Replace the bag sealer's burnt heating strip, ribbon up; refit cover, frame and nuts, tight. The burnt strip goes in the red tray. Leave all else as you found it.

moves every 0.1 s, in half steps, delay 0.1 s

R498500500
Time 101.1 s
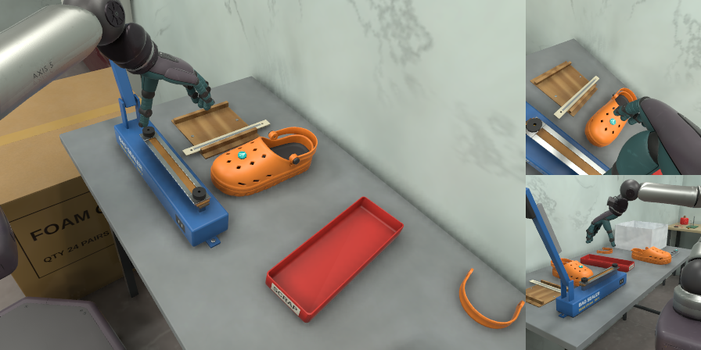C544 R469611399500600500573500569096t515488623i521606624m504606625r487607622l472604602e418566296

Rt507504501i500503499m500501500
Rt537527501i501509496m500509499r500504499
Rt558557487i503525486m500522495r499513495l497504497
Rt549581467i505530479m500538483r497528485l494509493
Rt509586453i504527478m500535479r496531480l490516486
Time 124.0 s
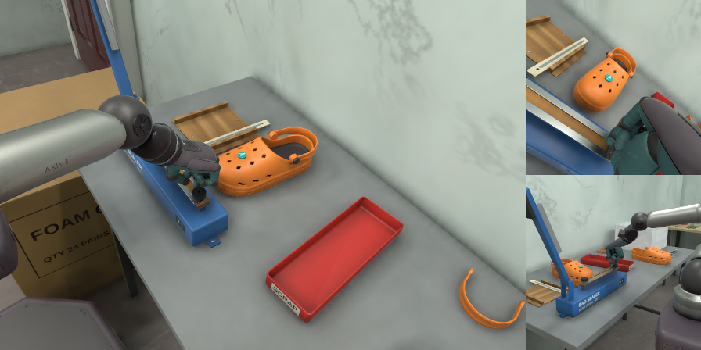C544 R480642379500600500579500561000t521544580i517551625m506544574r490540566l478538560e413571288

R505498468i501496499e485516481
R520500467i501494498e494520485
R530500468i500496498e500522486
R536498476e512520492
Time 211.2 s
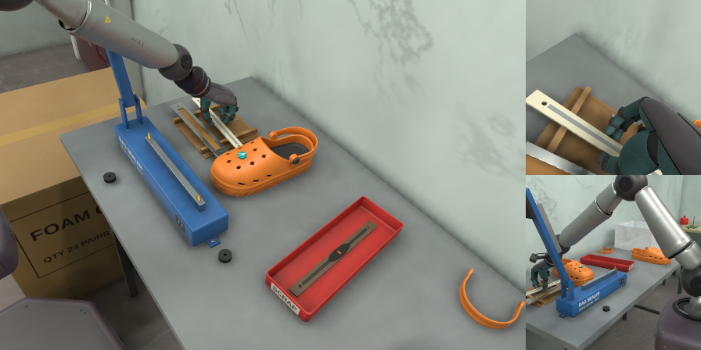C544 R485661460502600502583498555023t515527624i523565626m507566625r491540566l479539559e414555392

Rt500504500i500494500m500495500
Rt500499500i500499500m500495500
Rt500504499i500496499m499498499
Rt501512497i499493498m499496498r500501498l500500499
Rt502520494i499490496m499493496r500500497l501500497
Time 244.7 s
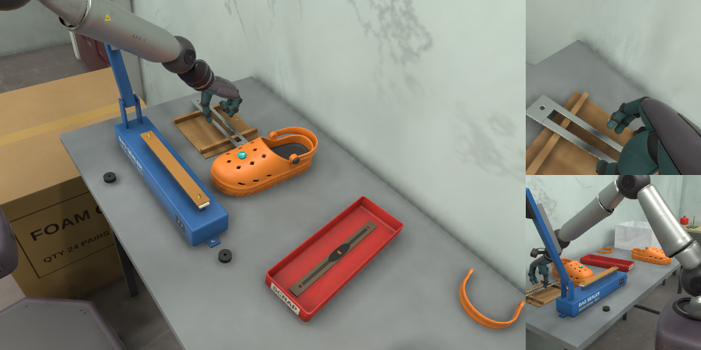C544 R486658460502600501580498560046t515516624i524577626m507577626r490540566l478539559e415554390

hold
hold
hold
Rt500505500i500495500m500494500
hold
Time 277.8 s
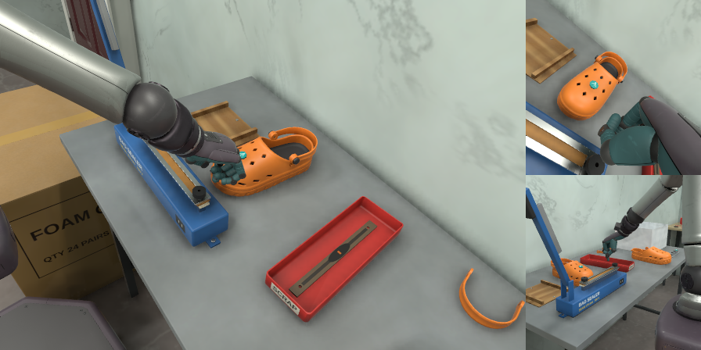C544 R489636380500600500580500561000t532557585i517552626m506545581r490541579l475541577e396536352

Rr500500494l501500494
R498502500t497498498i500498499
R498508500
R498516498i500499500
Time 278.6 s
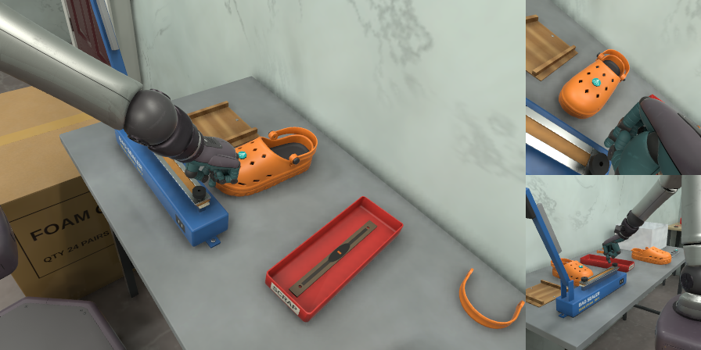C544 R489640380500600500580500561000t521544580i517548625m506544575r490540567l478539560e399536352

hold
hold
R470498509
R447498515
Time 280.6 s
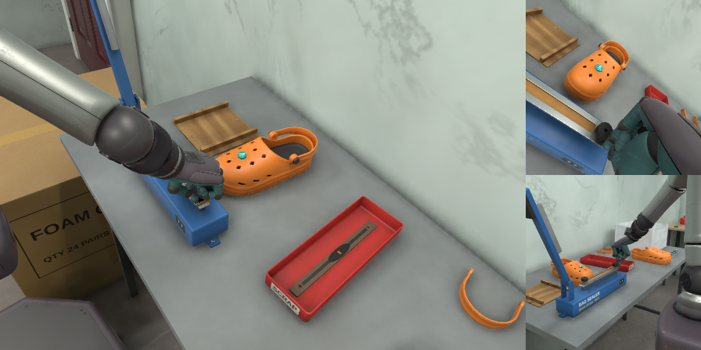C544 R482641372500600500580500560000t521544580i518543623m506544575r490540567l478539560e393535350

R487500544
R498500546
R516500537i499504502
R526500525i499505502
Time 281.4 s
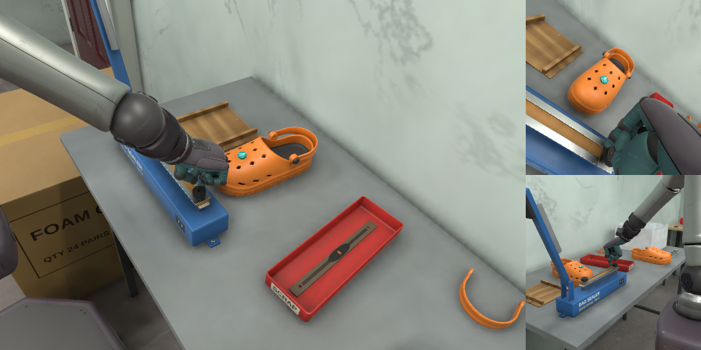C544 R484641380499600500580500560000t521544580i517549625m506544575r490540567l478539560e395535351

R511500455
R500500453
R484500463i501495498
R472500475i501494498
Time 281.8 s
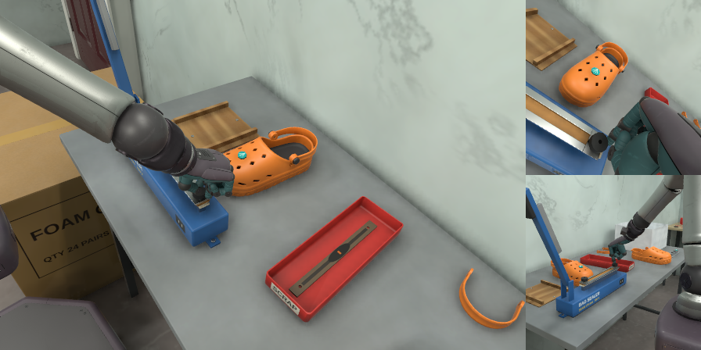C544 R487641373500600500580500560000t521544580i517551625m506544575r490540567l478539560e397536350

R468500499i501496499
R469498515
R473498528
R476500537i499502501
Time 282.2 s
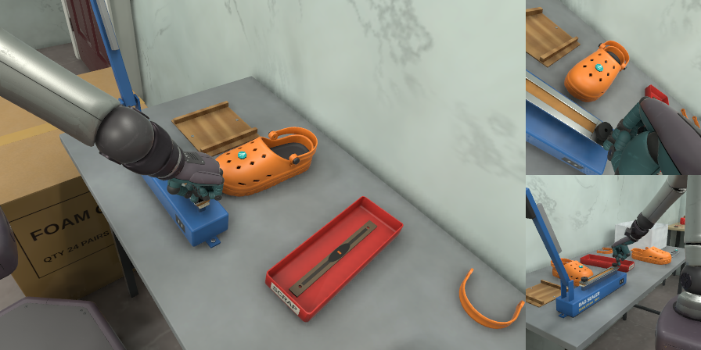C544 R482641372500600500580500560000t521544580i518542623m506544575r490540567l478539560e393535350

R487500542i499503501
R499500544i499504502
R516500537
R528498525i499504501
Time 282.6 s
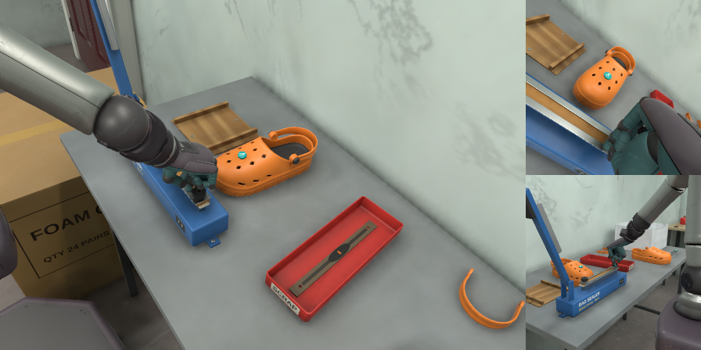C544 R480641379500600500580500560000t521543580i518544623m506544575r490540567l478539560e391535351

R530500501i499504501
R527498482
R521500469i500501501
R519498461i499503501
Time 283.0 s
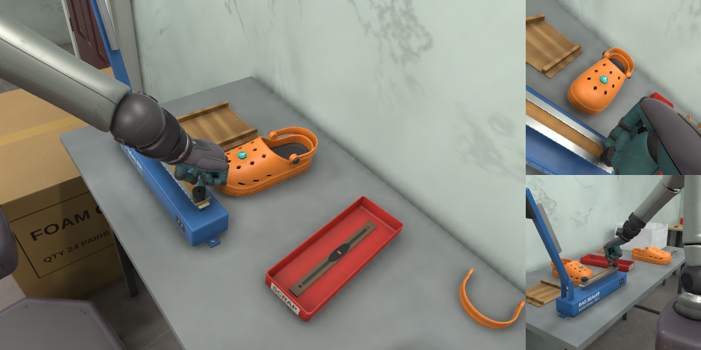C544 R485641380499600500580500560000t521544580i517549625m506544575r490540567l478539560e395535351

R511500455i500501501
R502500454i500497499
R486500463
R473500477i501493498
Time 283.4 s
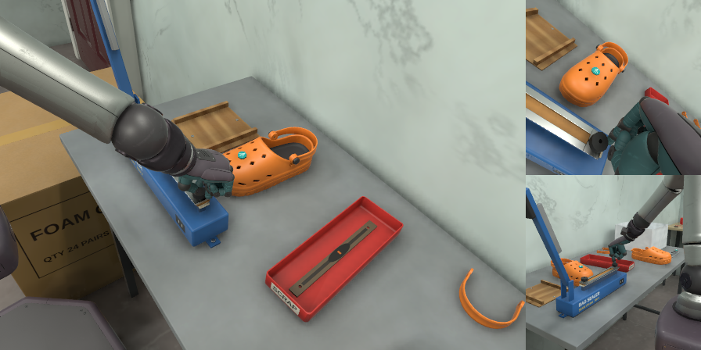C544 R487641373500600500580500560000t521544580i517551625m506544575r490540567l478539560e397536350

R468500497i501496499
R469498513i500497499
R471498528
R475500538
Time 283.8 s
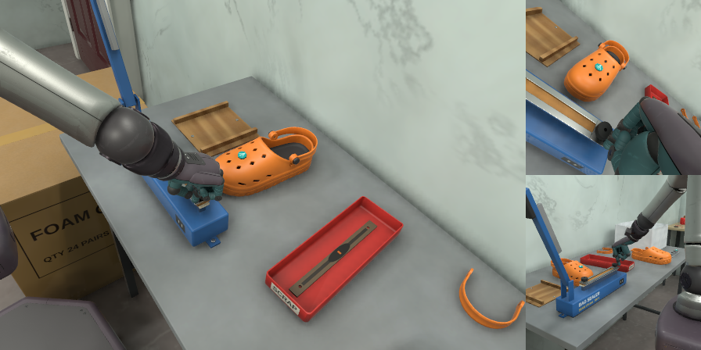C544 R482641372500600500580500560000t521544580i518544623m506544575r490540567l478539560e393535349

R486500546i500502501
R498500546
R514500539i499504501
R526498525i499504502
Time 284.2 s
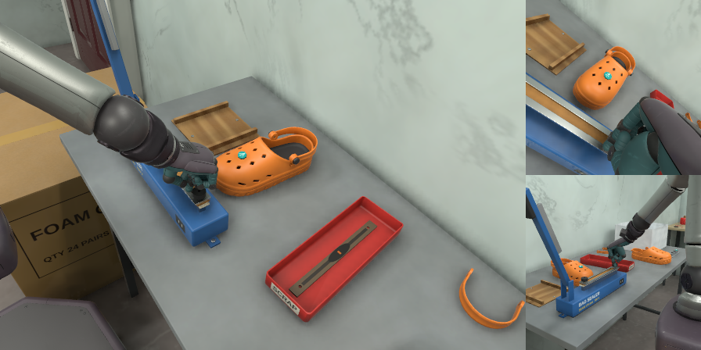C544 R480641379500600500580500560000t521543580i518544623m506544575r490540567l478539560e391535350

R530500505
R530500493
R532500491
R535498496i500499500
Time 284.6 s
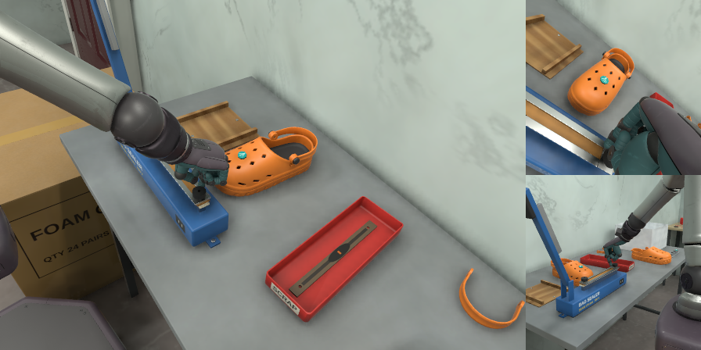C544 R485641381500600500580500560000t521544580i517547624m506544575r490540567l478539560e395535351

R526498500
R514498502i500501500
hold
hold
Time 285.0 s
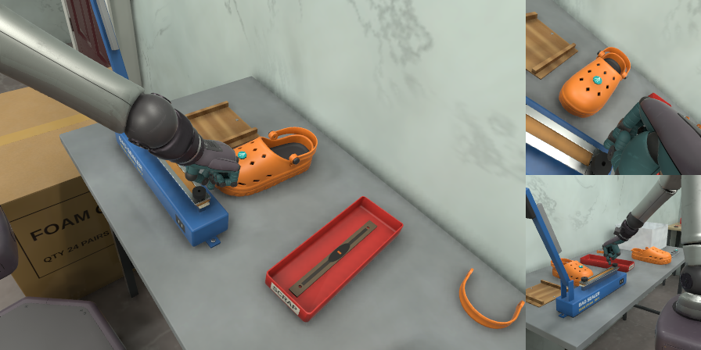C544 R489641380500600500580500560000t521544580i518546624m506544575r490540567l478539560e399536352

Ri500499500
hold
R483498503i500499500
R458498511i500501500
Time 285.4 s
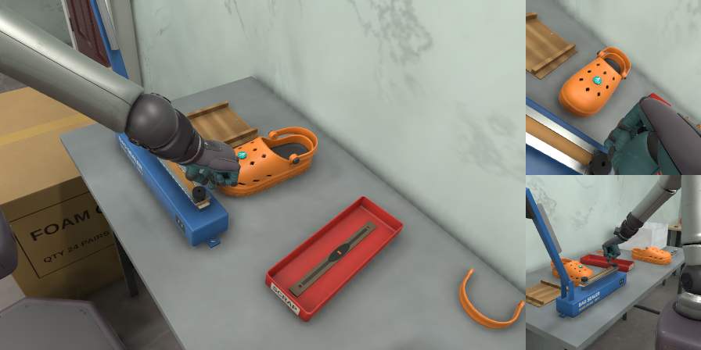C544 R489641381500600500580500560000t521544580i517546624m506544575r490540567l478539560e399536352

R443498511
R448498497
R473500489i500502501
R503500492i500502501
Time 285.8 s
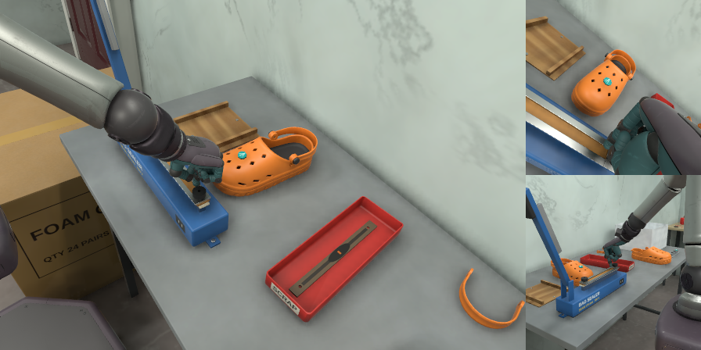C544 R481641382500600500580500560000t521544580i518545624m506544575r490540567l478539560e393535351

R523500496
R529500486i499501500
R527500474
R522498465
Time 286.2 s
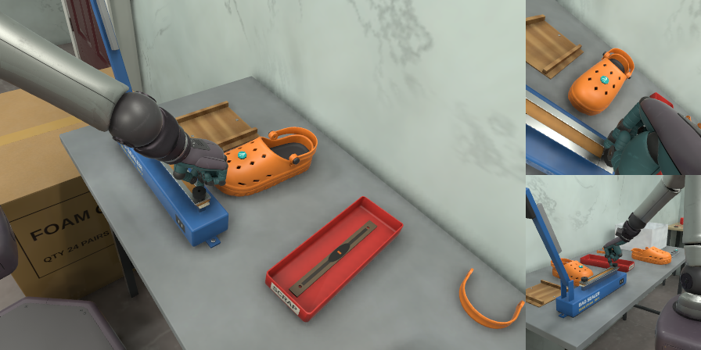C544 R484641381499600500580500560000t521544580i517547624m506544575r490540567l478539560e395535351

R518498454i500502501
R506500450
R491500456
R477500468i500495498
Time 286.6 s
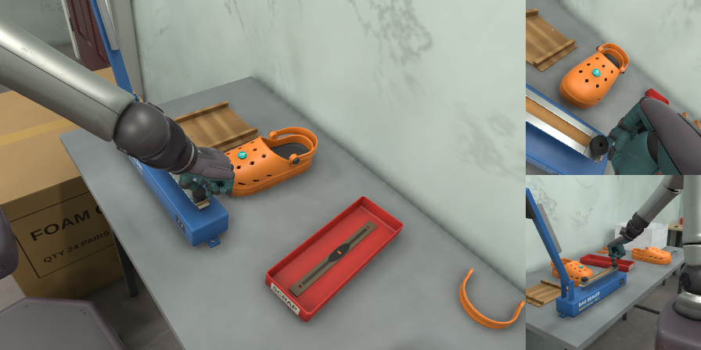C544 R487641374500600500580500560000t521544580i517552626m506544575r490540567l478539560e397536350

R470500487i500495498
R468500507
R472500522i500499500
R474500532
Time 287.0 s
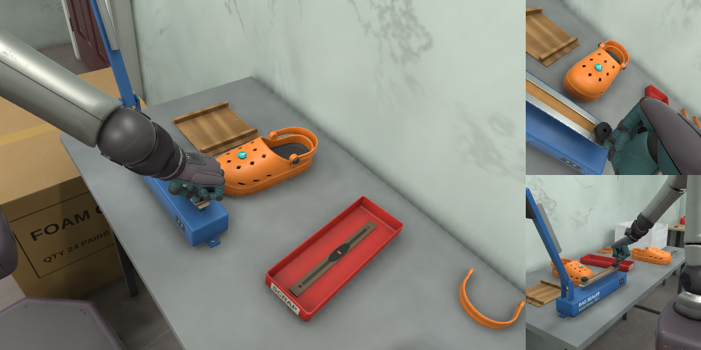C544 R483641371500600500580500560000t521543580i518544623m506544575r490540567l478539560e394535349

R481500541i500501500
R490500545i499504502
R505500541
R521498530i499507503
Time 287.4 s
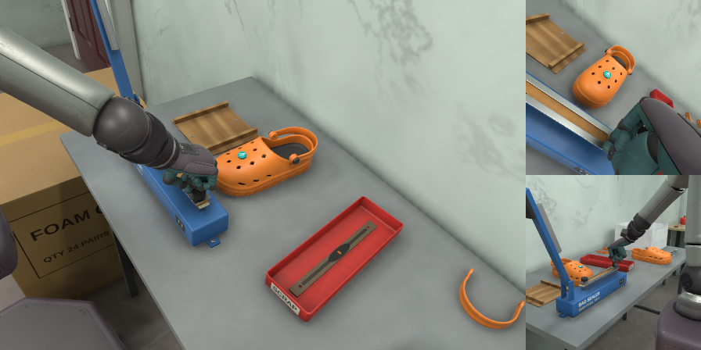C544 R480641378500600500580500560000t521544580i518543623m506544575r490540567l478539560e391535350

R529498511i499505502
R530500491i500502501
R524500476
R520500465
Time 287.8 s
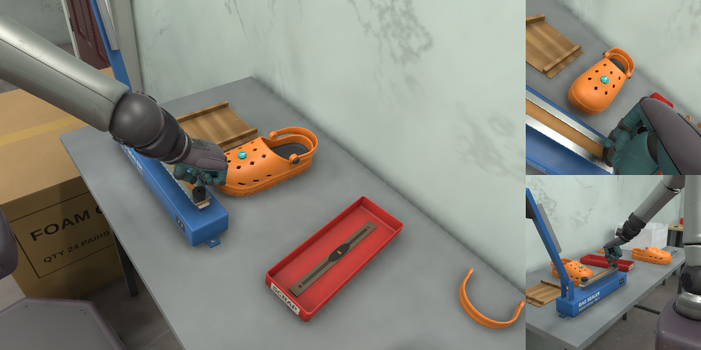C544 R484641380500600500580500560000t521544580i517548625m506544575r490540567l478539560e395535351

R515498456
R508500453i500496499
R493500458
R479500470
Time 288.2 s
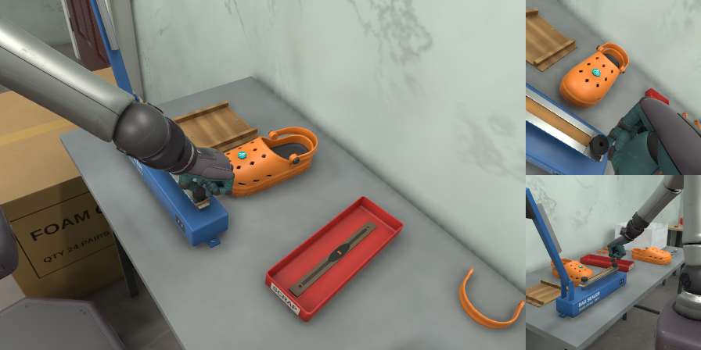C544 R487641374500600500580500560000t521544580i517552626m506544575r490540567l478539560e397536350

R470498487i500495498
R467500505
R470500521
R474500532i499502501
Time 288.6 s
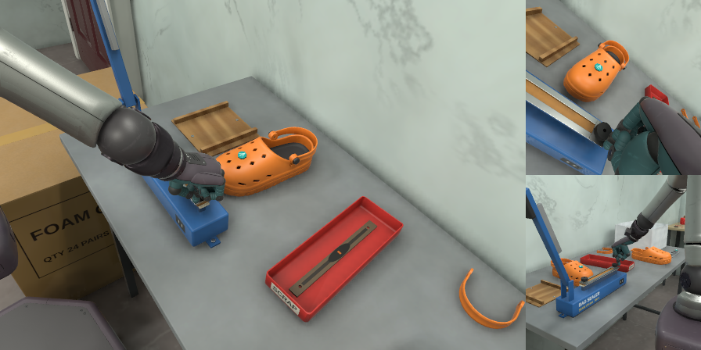C544 R483641371500600500580500560000t521543580i518544623m506544575r490540567l478539560e394535349

R481500541
R492498545i499505502
R507500542i499506502
R523498532i498507502
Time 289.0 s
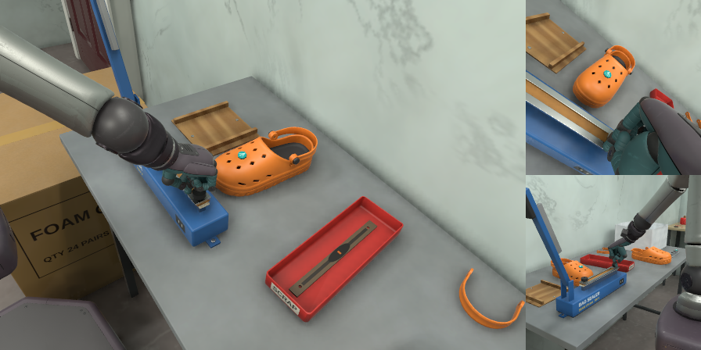C544 R479641378500600500580500560000t521543581i518543623m506544575r490540567l478539560e391535350

R530500513i499503501
R530500491
R525500474
R520498465
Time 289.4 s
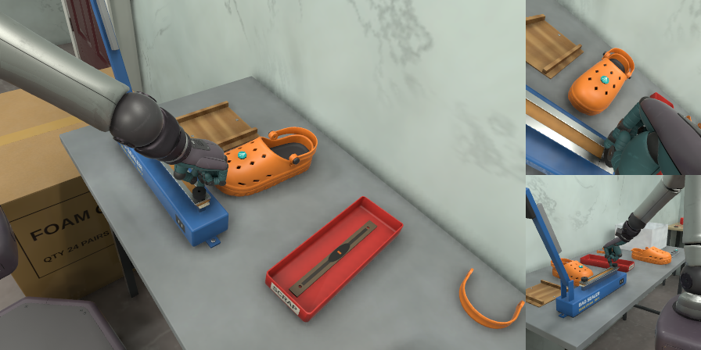C544 R484641380499600500580500560000t521544580i517547624m506544575r490540567l478539560e395535351

R515498456
R506500452
R493500456
R477500468i501494498
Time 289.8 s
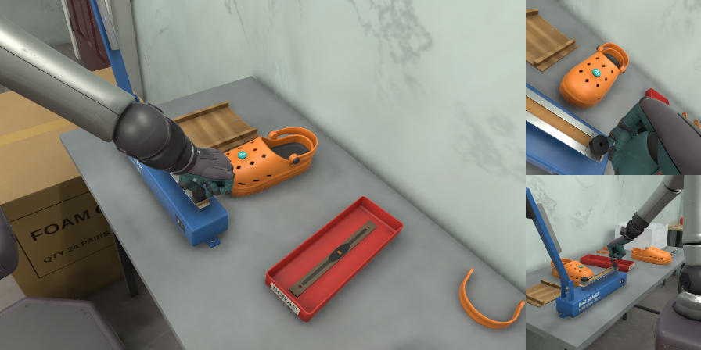C544 R487641374500600500580500560000t521544580i516552626m506544575r490540567l478539560e397536350

R470500487i501495498
R468500507
R472500522i500499500
R474498532i499503501
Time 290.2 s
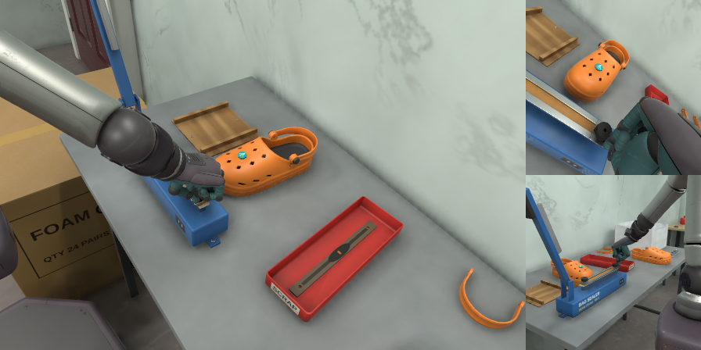C544 R483641372500600500580500560000t521543580i518544623m506544575r490540567l478539560e394535349

R481500541
R490500545i499504502
R505500541i499508503
R523498532
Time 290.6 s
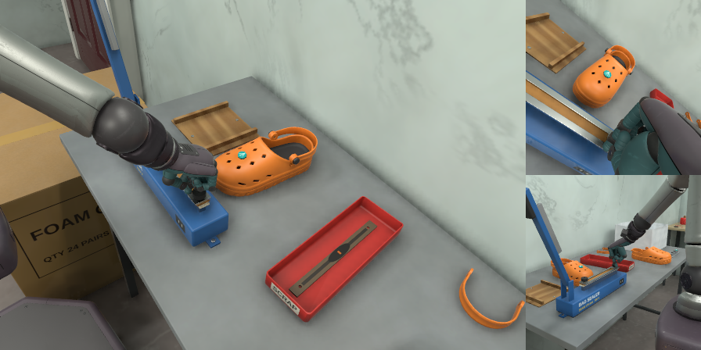C544 R479641377500600500580500560000t521544580i518541622m506544575r490540567l478539560e391535350

R530498515i499504501
R531500497
R530500491
R534500493i500502501
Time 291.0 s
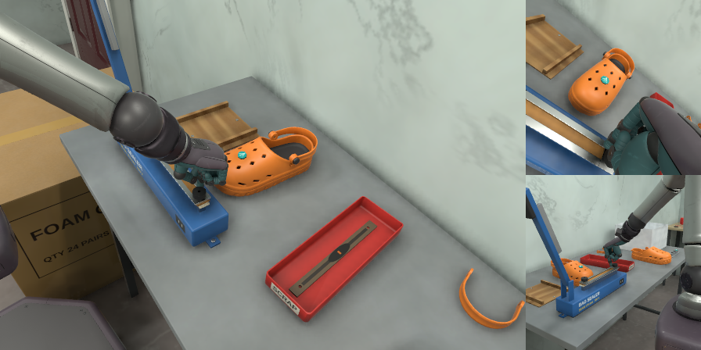C544 R484641381500600500580500560000t521544580i518546624m506544575r490540567l478539560e395535351

R531500497
R520498499i500502501
hold
hold
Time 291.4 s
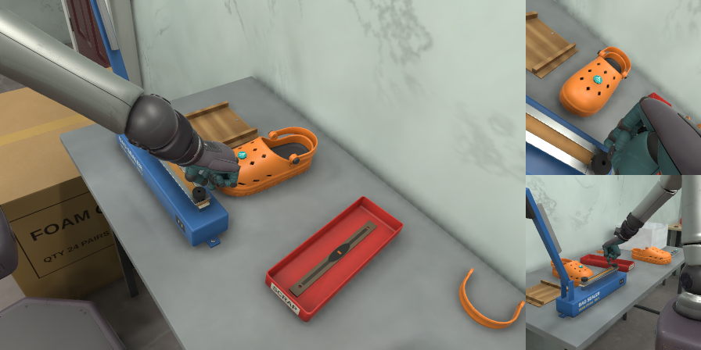C544 R489641380500600500580500560000t521544580i518548625m506544575r490540567l478539560e399537351

hold
R503498472
R501498445
R479498432
R453500442
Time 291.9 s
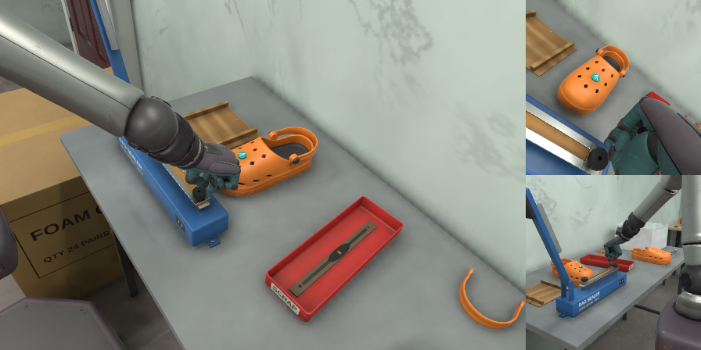C544 R489641377500600500580500560000t521544580i518548625m506544575r490540567l478539560e400537350

R445500479
R457500513
R472500536
R479500543
